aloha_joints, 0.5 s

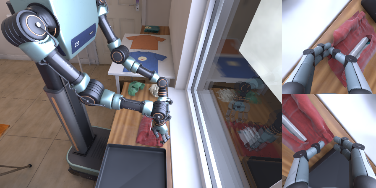R joints 21 -10 61 -6 -77 37, 548 -137 70, 10 6 -99, 84 -54 5, 23, tips 0 -21 146, 12 20 146, -12 19 146. L joints 22 -8 46 25 -59 39, 546 48 31, 18 -48 -86, -70 -68 23, 0, tips 0 6 146, 12 -2 147, -12 -5 147. Torso joints 826. Base. Camera 558 -660 846, -17 73 -66, 97 24 1
[0.391, -0.140, 0.811, 0.428, -1.026, 0.673, 0.00, 0.000, 0.006, 0.146, 0.012, -0.002, 0.147, -0.012, -0.005, 0.147, 0.375, -0.175, 1.065, -0.112, -1.337, 0.649, 0.18, 0.000, -0.021, 0.146, 0.012, 0.020, 0.146, -0.012, 0.019, 0.146, 0.826, 0.000, 0.000, 0.000]

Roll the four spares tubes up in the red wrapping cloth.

[0.406, -0.160, 0.783, 0.407, -1.008, 0.685, 0.00, 0.000, -0.005, 0.141, 0.012, 0.006, 0.143, -0.012, 0.005, 0.143, 0.374, -0.174, 1.066, -0.110, -1.336, 0.648, 0.19, 0.000, -0.021, 0.146, 0.012, 0.020, 0.147, -0.012, 0.020, 0.146, 0.826, -0.002, 0.013, 0.001]
